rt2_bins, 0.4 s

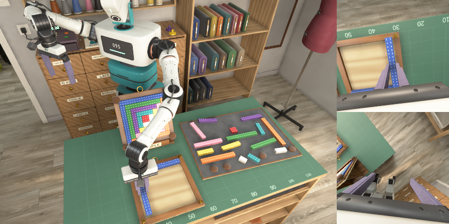R 424 -116 344, 0 0 -100, 0 -100 0, 128. L 603 437 63, 0 0 -100, 74 -67 0, 23. Base. Camera 963 762 939, -64 -36 -68, -49 87 0

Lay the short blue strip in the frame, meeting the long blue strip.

0 128 128 128 128 128 128 0 128 128 126 128 128 128 255 128 128 128
